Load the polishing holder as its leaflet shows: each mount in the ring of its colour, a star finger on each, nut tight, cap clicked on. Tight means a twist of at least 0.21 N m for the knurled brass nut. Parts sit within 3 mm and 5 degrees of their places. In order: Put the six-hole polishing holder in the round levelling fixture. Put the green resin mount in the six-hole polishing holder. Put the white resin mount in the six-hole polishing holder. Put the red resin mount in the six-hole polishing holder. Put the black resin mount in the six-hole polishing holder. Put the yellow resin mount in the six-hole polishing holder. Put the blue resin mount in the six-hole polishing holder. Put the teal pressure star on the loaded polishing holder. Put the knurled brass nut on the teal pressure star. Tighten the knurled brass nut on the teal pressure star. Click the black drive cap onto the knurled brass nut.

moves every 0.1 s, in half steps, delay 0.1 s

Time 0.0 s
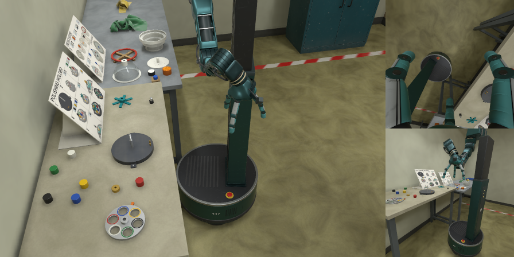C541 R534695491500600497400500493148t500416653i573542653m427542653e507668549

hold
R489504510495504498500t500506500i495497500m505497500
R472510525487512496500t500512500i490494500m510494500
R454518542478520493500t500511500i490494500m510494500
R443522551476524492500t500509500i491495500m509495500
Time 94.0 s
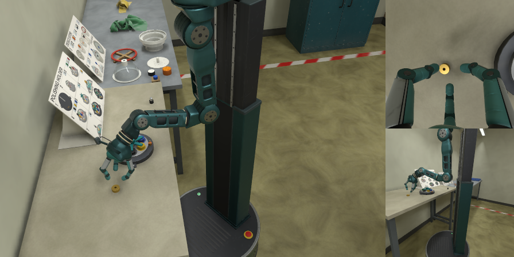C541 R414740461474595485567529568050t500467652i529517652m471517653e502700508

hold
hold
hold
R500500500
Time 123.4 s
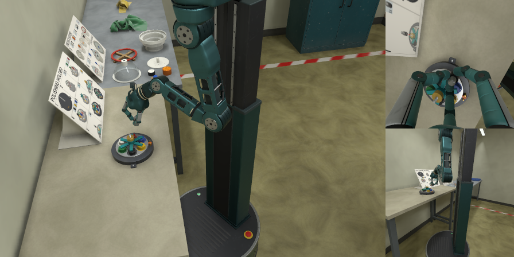C541 R422729531468594508594533494014t500492647i515509651m483510651e512698494

R485466404490474498500t500503499i480490489m520490489
R489480420495480498500i480490488m520490488
R492500448497488499500t500504498i480490488m520490488
R495512473t500503498i481491489m520490489
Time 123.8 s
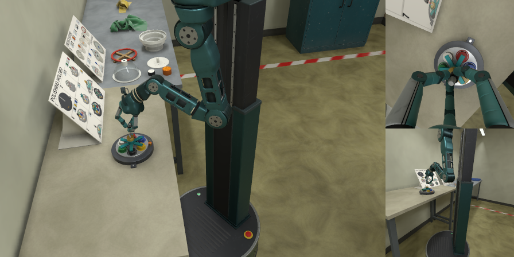C541 R420724513469595499595531508014t500492648i515509651m483510651e514698499

R497510490497498499500t500502499i481491490m519491490
Ri482491490m519491490
Ri481491490m519491490
R500500500i482492490m519491490
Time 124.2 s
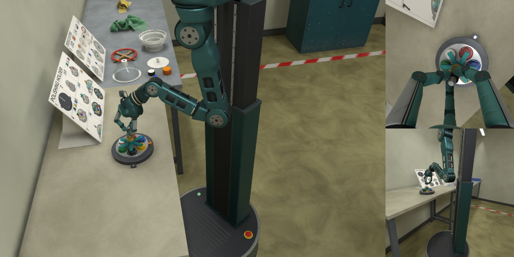C541 R419725511470595497595531509014t500492648i515509651m483510651e514698500

R500502500496500500500t500501499i482492490m518491490
R498504501487500500500i482492490m518492490
R497504504484500499500i482492490m518492490
R497504504t500502499i481492489m519491489
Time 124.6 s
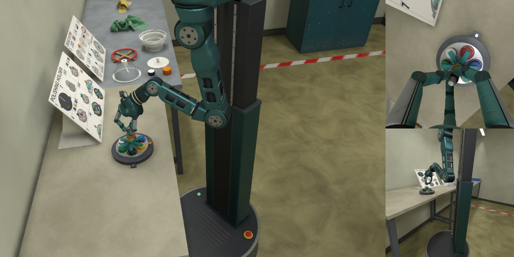C541 R419726511470595490595531506014t500492647i515509651m483510651e513698499

R498508501t500503498i479491488m521490488
R500512500t500504498i479490487m522490487
R502514499i478490487m522490487
R502516499i478490487m523490487
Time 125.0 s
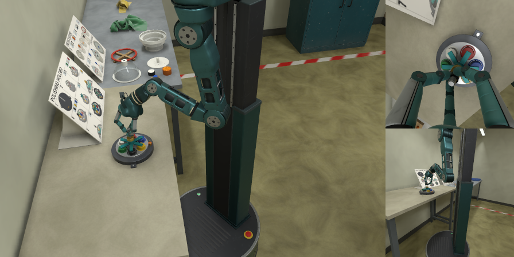C541 R419728511470595489595531506013t500492647i515509651m483510651e513698498

R500516500i478490487m523490487
R500514500i478491487m522490487
R500514500t500502499i479491488m522490488
R500516500i479491488m522490488
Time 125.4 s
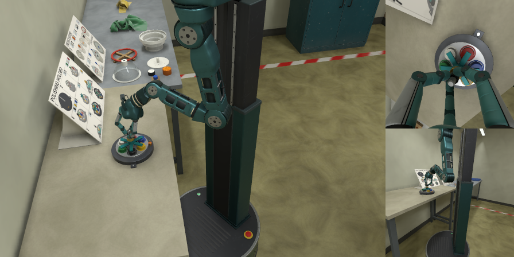C541 R419730511470595489595531506013t500492647i515509651m483510651e514698498

R502518499t500503499i479491488m522490488
Ri478491488m523490487
R502510499t500504498i478491488m523490487
R502502499i478491488m523490487
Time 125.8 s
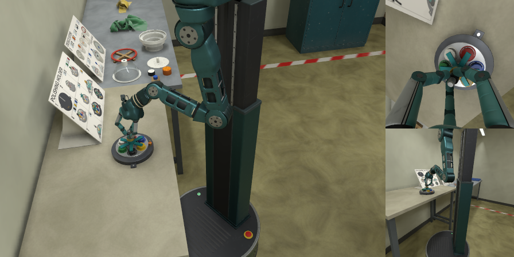C541 R419731511469595489595532506013t500492648i515508651m483510651e514698498

R500496500i479491488m523490487
R500492500i479492488m522490487
R502490499i478492488m522490488
Rt500503499i479492488m522491488
